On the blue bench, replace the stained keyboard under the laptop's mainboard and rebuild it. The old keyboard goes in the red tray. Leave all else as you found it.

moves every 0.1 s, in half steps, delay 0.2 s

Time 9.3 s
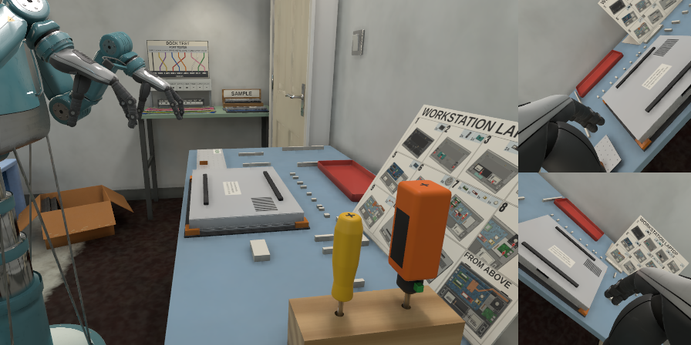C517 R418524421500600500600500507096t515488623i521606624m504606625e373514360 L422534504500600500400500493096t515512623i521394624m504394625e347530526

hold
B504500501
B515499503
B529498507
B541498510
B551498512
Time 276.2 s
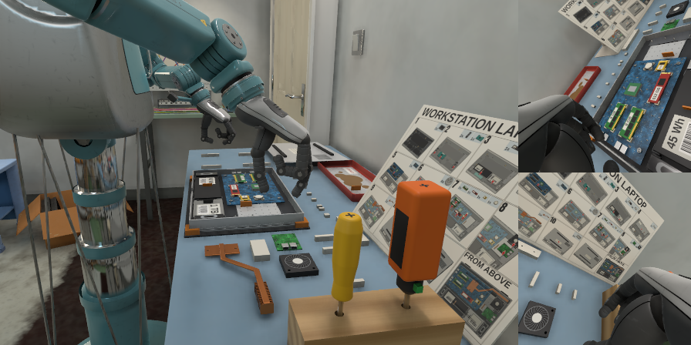C517 R505543376496600495597503474021t515521624i516572625m506543574e436469334 L465556505499600500404499528017t517476606i517431608m506457575e399503572

R517564571506468496500
R516566567504468498500
R516570561504468498500
R511566547504476498500
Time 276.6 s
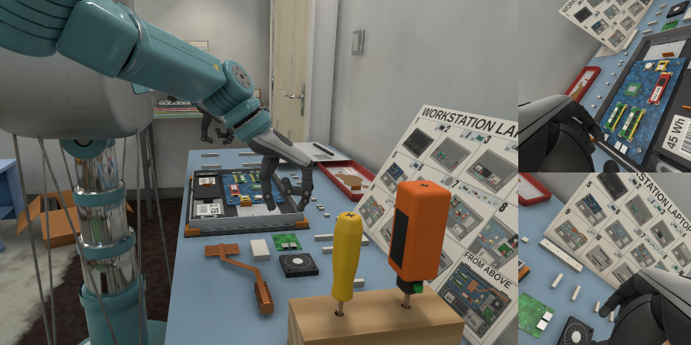C517 R508557391498600498600502498021t515521624i516572625m506543574e440482340 L465556505499600500404499528017t517476606i517431608m506457575e399503572

R506556526502488498500
R503538510
R500522504
hold
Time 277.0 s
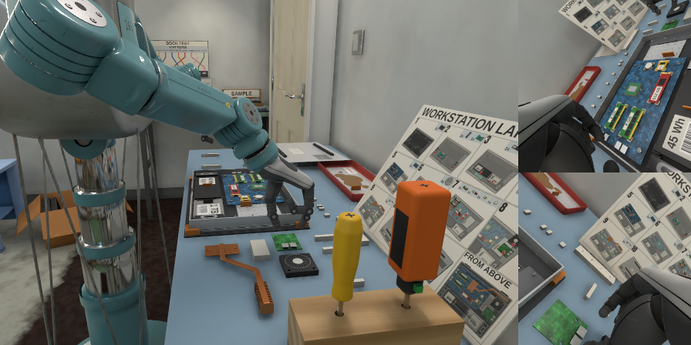C517 R511569401499600500599501515021t515521624i516572625m506543574e442491348 L465556505499600500404499528017t517476606i517431608m506457575e399503572

R500502500
hold
hold
R500518500500502500500
R500536498502504500500
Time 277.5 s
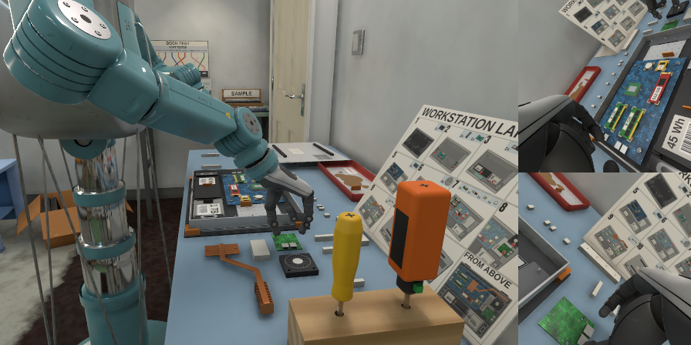C517 R511573402500600500599501516021t515521624i516572625m506543574e442493349 L465556505499600500404499528017t517476606i517431608m506457575e399503572

R498538500
R500528500
R500514500
hold
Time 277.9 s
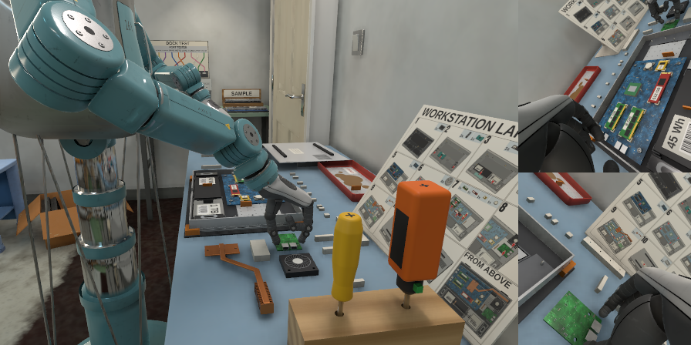C517 R511579401499600501599501514021t515521624i516572625m506543574e442496352 L465556505499600500404499528017t517476606i517431608m506457575e399503572

R498504500
Rt500503500i499498500
Rt500505500i499496500
hold
Rt501500500i500495500
Ri501494500
